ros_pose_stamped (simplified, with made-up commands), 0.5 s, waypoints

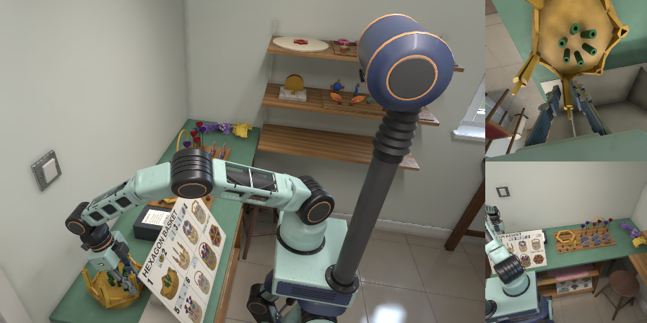R 520 156 98, -34 -3 -94, 8 -100 0, 30. Base. Camera 141 705 970, 10 -83 -55, -99 -15 6
pose: {position: {x: 0.5199, y: 0.1565, z: 0.0982}, orientation: {x: 0.984, y: 0.039, z: -0.175, w: 0.009}}
gripper: {position: 0.0298}
base: {forward: 0.0000, left: 0.0000, turn_left: 0.000}

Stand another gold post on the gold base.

pose: {position: {x: 0.5200, y: 0.1564, z: 0.1380}, orientation: {x: 0.984, y: 0.039, z: -0.174, w: 0.009}}
gripper: {position: 0.0297}
base: {forward: 0.0000, left: 0.0001, turn_left: 0.000}
